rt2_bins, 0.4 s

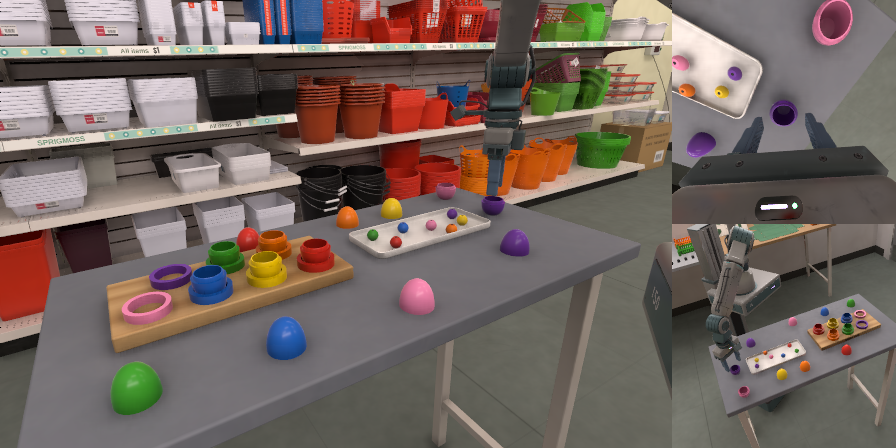R 387 -454 64, 0 0 -100, 0 -100 0, 60. Base. Camera 291 424 304, 44 -82 -36, -89 -46 -4

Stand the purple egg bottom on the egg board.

0 128 128 123 128 128 128 116 128 128 128
